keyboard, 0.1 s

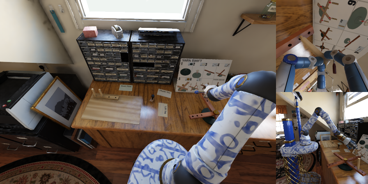R 546 621 523, 47 60 65, 37 -80 48, 8, tips 0 -5 131, 14 6 146, -14 6 146. Base. Camera 785, 0 78 63, 100 0 0

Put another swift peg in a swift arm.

> d3 r1 x8
